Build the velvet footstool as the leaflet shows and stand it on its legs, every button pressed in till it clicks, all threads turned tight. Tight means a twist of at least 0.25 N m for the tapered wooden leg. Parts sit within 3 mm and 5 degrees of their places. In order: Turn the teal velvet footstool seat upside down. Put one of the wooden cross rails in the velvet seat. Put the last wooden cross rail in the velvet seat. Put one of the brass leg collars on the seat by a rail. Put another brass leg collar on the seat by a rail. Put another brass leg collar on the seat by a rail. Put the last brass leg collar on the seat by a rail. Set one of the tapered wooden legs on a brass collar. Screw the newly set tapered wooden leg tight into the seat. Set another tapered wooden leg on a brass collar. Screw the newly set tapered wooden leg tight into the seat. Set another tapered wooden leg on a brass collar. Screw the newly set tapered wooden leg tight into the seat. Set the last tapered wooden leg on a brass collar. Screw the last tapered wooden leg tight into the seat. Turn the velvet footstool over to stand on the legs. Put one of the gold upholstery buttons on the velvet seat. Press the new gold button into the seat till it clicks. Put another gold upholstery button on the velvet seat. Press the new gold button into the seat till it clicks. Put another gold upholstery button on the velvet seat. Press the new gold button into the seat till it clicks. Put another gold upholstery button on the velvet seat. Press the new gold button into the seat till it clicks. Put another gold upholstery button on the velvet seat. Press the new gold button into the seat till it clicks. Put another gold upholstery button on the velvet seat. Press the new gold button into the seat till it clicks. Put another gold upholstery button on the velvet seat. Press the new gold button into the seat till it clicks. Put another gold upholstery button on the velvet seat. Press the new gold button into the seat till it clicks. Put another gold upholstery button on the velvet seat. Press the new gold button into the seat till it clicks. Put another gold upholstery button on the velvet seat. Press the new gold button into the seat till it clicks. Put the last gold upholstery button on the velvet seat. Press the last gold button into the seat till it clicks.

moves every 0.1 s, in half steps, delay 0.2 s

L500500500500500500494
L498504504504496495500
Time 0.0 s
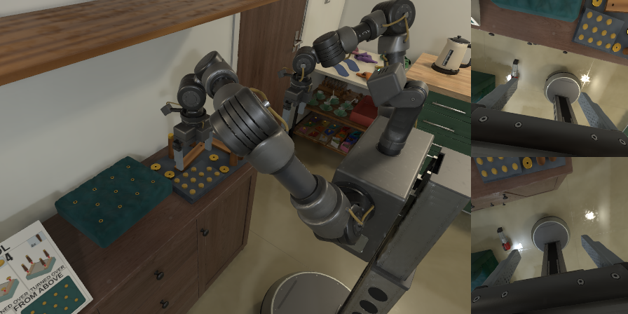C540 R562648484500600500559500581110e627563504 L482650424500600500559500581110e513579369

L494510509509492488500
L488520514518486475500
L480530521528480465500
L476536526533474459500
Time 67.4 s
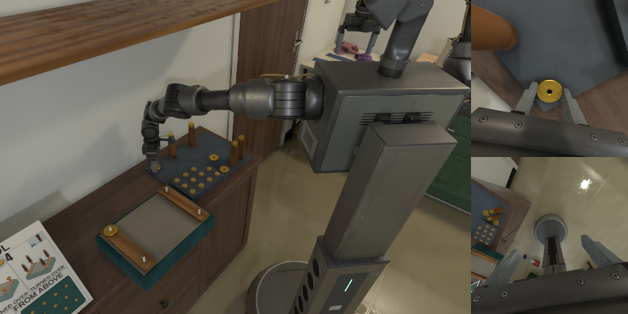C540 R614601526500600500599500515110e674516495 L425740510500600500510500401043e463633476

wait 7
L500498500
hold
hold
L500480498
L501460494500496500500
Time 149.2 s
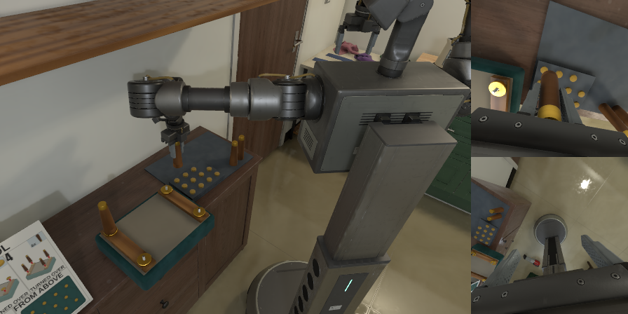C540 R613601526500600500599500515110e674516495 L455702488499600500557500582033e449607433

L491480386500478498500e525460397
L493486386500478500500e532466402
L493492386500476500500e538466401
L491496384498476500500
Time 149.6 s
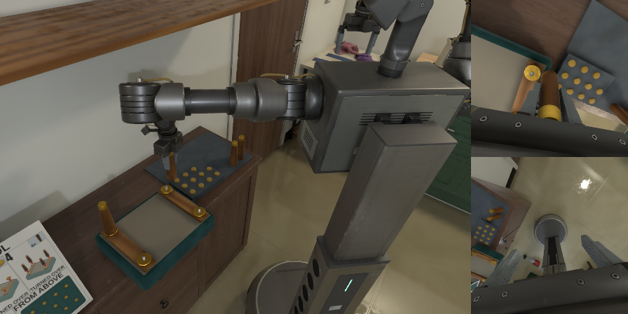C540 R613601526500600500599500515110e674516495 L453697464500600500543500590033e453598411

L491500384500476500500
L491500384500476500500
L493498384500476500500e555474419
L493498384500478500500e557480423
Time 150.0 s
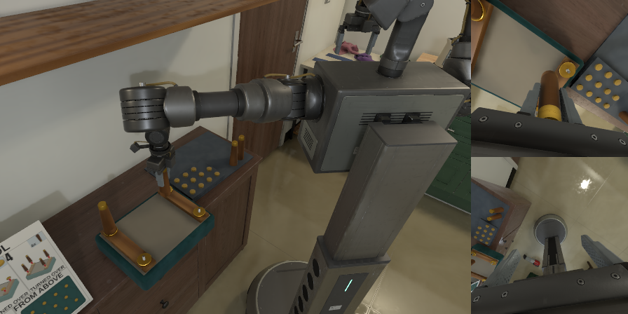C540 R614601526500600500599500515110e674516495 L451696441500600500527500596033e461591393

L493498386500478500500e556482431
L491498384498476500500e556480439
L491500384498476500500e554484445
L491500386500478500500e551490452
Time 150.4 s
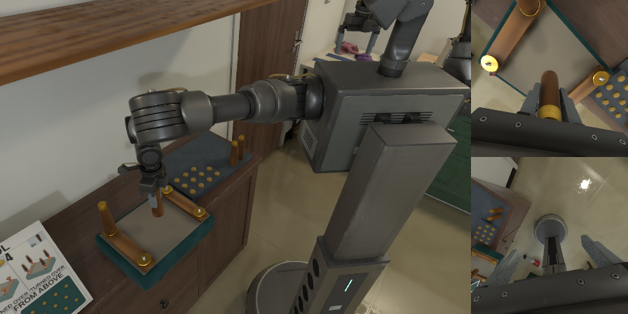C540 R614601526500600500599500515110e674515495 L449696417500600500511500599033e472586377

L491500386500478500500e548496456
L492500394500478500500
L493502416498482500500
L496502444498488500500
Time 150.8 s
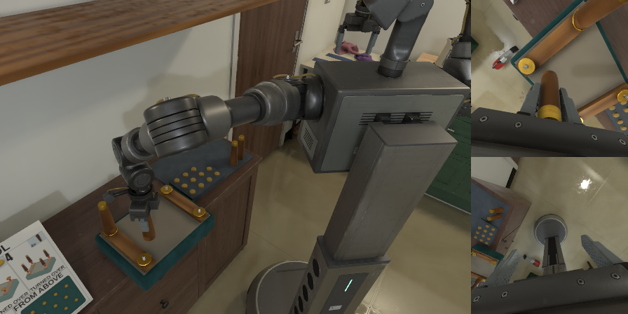C540 R614601526500600500599500515110e674516495 L448696394500600500494500600033e483584367

L498502472
hold
hold
hold
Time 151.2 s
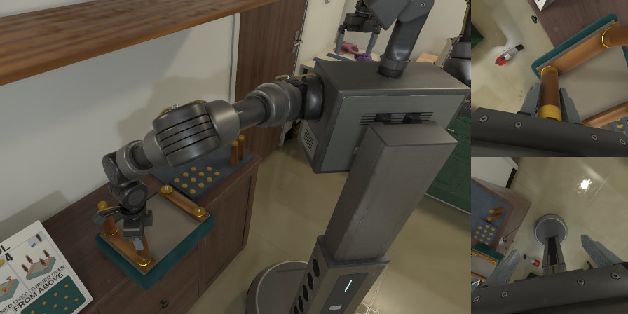C540 R614601526500600500599500515110e674516495 L447697381500600500485500599033e487584363

hold
hold
L502500500
L502504502
L502508502
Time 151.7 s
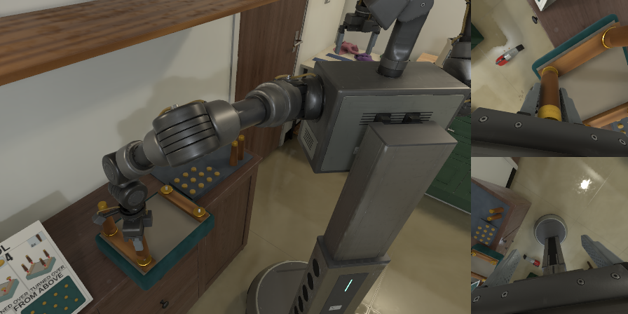C540 R614601526500600500599500515110e674516495 L446697381500600499485501599033e487584363

L500510500
L500510498
L500510500
L500510502
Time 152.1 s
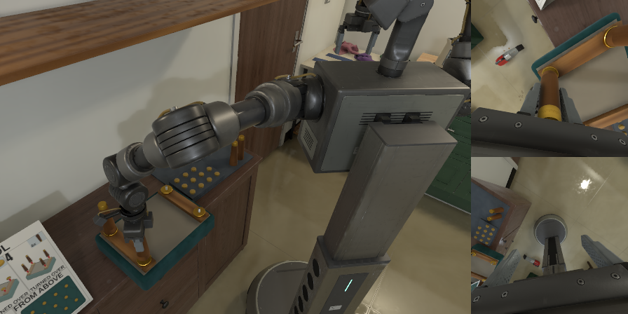C540 R614601526500600500599500515110e674516495 L447699381501600499485501599033e487585363

L500508500
L500508500
L500510500
L502510500
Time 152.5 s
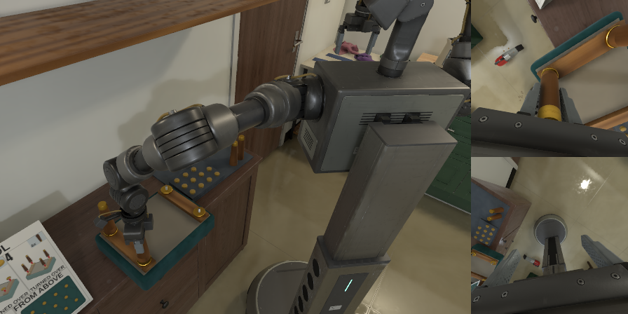C540 R614601526500600500599500515110e674516495 L447701381500600499485501599033e486587363

L502508500
L500498500
hold
hold
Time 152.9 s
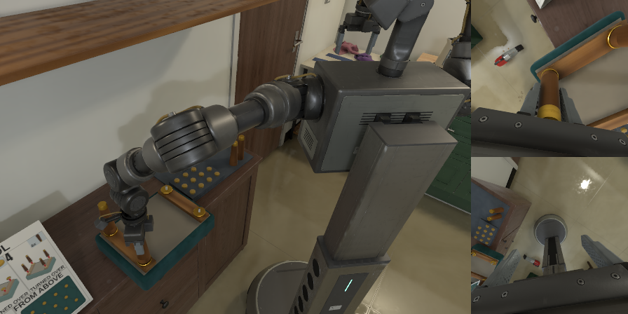C540 R614601526500600500599500515110e674516495 L447702381500600499485501599033e486588363

hold
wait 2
L502500500502546500500
L502500500502592500500
L502500500502616500500
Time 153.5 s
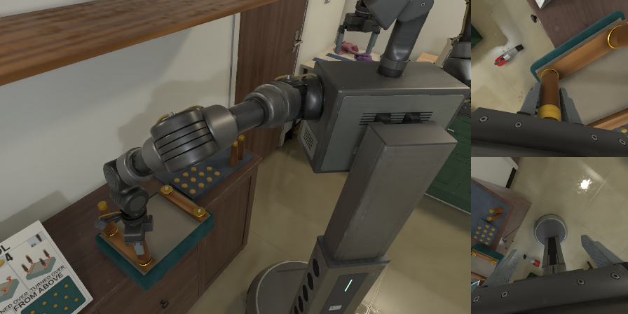C540 R614601526500600500599500515110e674516495 L446702381500600499485501599033e486588363

L502500500502616500500
L502502500500616500500
L502502500500616498500
L502502500500618498500
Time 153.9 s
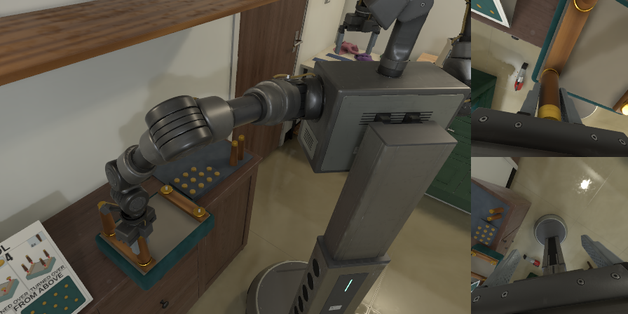C540 R614601526500600500599500515110e674516495 L447702381500600500554500584033e483583367

L502502500500618498500
L502502500500618498500
L502502500500618498500
L500502500500620498500
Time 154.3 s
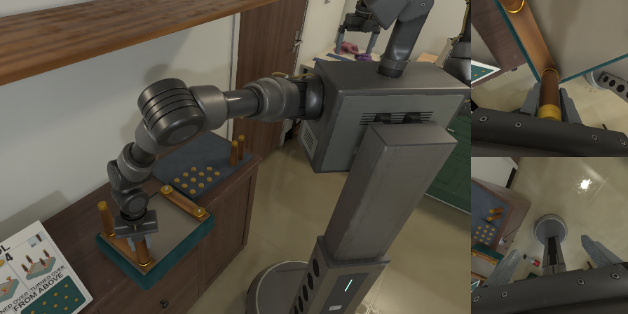C540 R614601526500600500599500515110e674516495 L447702381499600500598500518033e478578373

L500502500498618498500
L500502500498616498500e478490532
L500502500498618498500
L500502500500618498500
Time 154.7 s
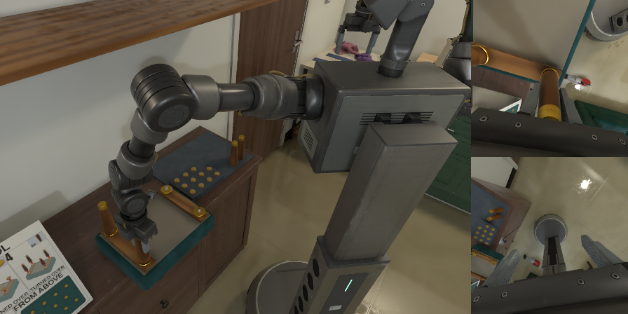C540 R614601526500600500599500515110e674516495 L447702381500600500580500440033e474575380

L500502500500618498500
L500500500498616500500
L500500500498618500500
L500500500500618500500
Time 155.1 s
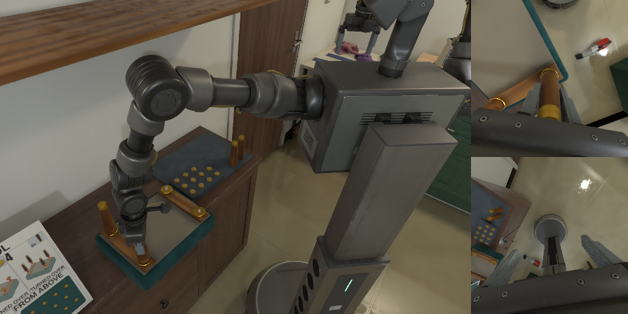C540 R614601526500600500599500515110e674516495 L447702381500600500509500400033e469573386

L500500500498616500500
L500500500498618500500e482502531
L500500500500618500500
L500500500500618500500
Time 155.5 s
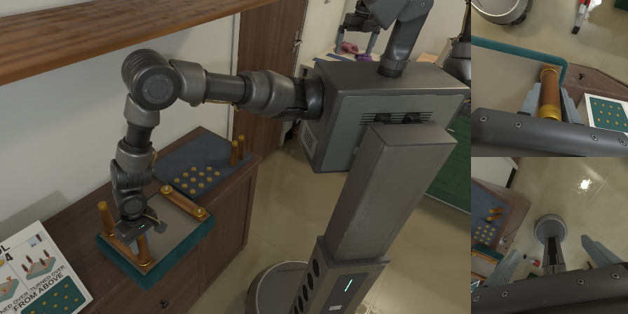C540 R613601526500600500599500515110e674516495 L447702381500600500433500425033e465573394

L500500500500616500500
L500500500500616500500
L500500502500610500511
L500500502500572500500
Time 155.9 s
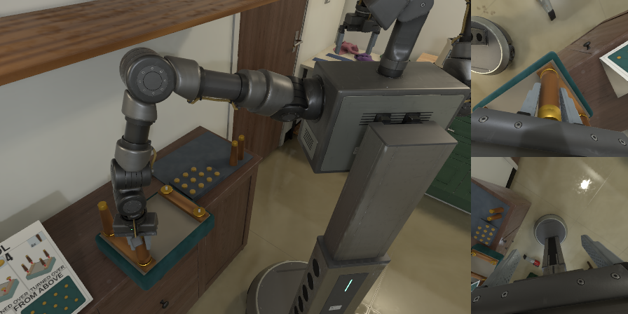C540 R614601526500600500599500515110e674516495 L447702381500600500400500499033e461574400

L502500500500530500500
L502500500
L502500500500492500500
L500500500500452500500e509494482
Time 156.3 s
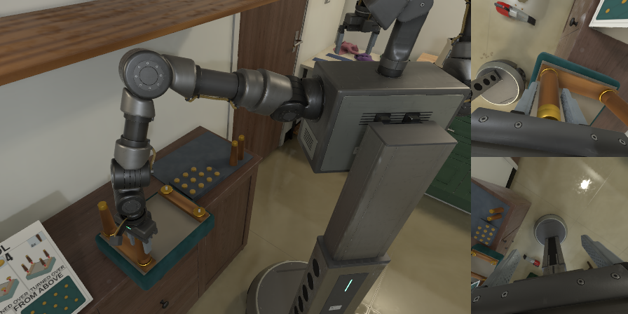C540 R613601526500600500599500515110e674516495 L446702381500600500413500550044e459575405

L500500498498410500500
L500500500500388500500
L502498500500384500500
L502498500500382500500e519494463
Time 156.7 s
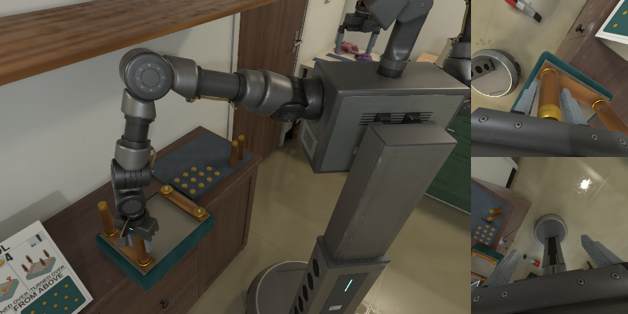C540 R613601526500600500599500515110e674516495 L446702381500600500402500521044e461574402

L500500500498382500500
L500500500498382500500
L500500500500384500500
L500500500500384500500
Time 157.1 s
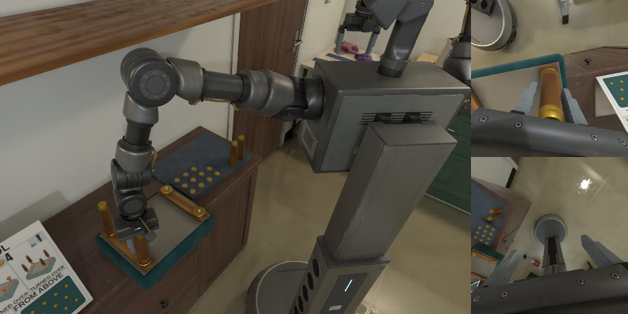C540 R614601526500600500599500515110e674515495 L447702381500600500418500442044e464573395

L500500500500384500500e523502462
L500498500500382500500
L500498500500382500500
L502498500498384500500
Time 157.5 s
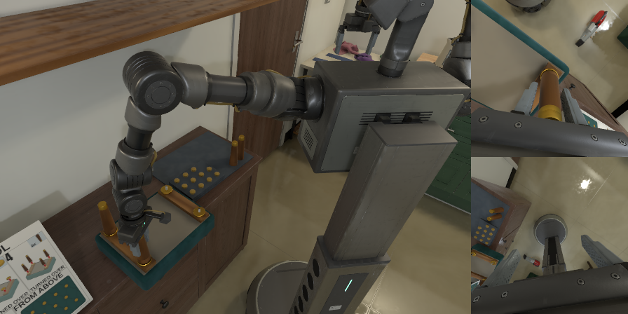C540 R613601526500600500599500515110e674516495 L447702381500600500487500401044e468573389

L500500500498382500500
L500500500500382500500
L500500500500384500500e525516462
L500500500500382500500
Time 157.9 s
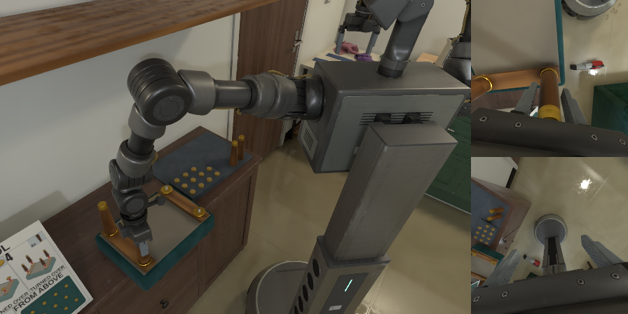C540 R614601526500600500599500515110e674516495 L447702381500600500564500423044e472574382

L500500500500382500500
L502500500500384500500
L500500500500382500500
L500500502500382500500
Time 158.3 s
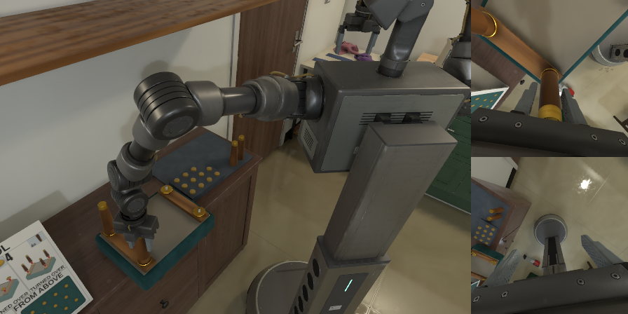C540 R614601526500600500599500515110e674516495 L447702381500600500600500495044e477578374

L500500500500382500500
L500498500500384500500
L500498500500384500500
L500500500500384498500
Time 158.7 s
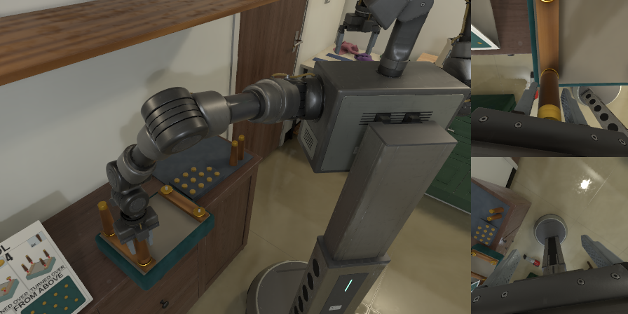C540 R614601526500600500599500515110e674516495 L447702381500600500571500571044e482582368

L500500500500390498500
L500500500500428500500
hold
L502500500500496500500
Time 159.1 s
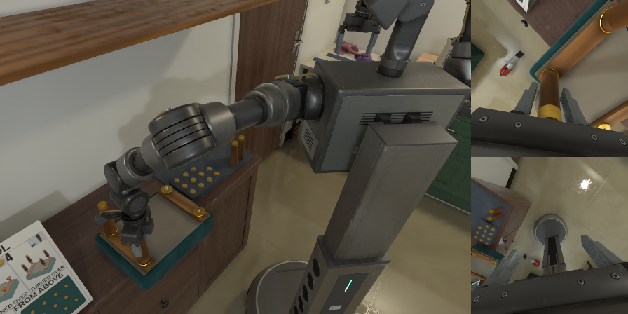C540 R614601526500600500599500515110e674516495 L447702381500600500498500600044e485587364

L502500500500500500460
L500500500500500500460
L500500500500500500460
L500500500500500500467
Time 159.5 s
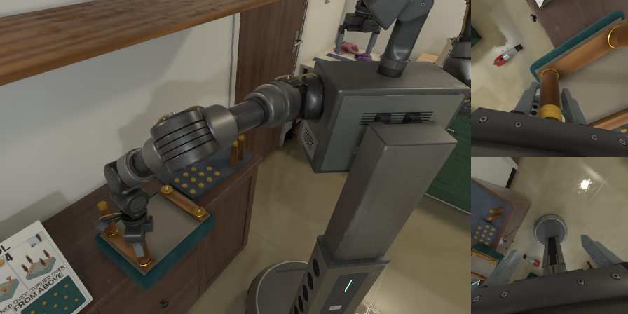C540 R614601526500600500599500515110e674516495 L447702381500600500485500599044e486588363

hold
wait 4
L500500500500546500500
L500500500500592500500
L500500500500616500500
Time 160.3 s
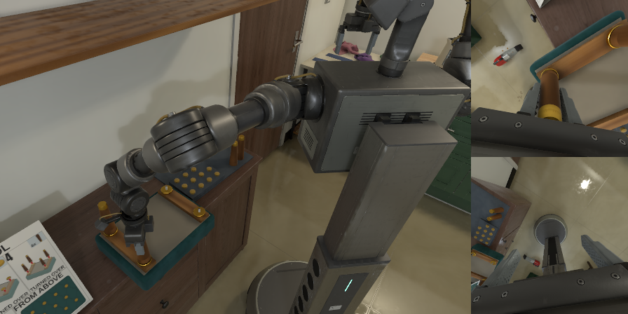C540 R614601526500600500599500515110e674516495 L447702381500600500487500599033e486588363

L500498500500618500500
L500498500500618500500
L500498500500616500500e480480525
L500498500500618500500
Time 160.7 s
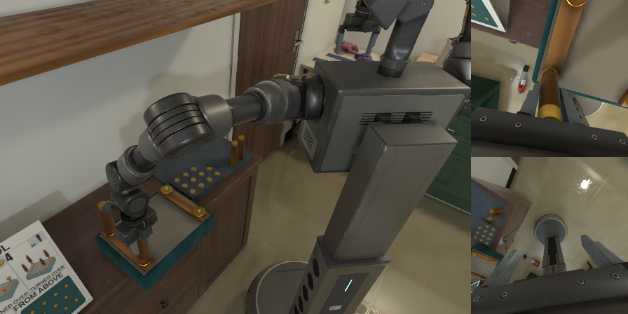C540 R614601526500600500599500515110e674516495 L447702381500600500562500578033e482583367

L500498500500618500500
L500498500500618500500
L500498502498618500500
L500498502498618500500
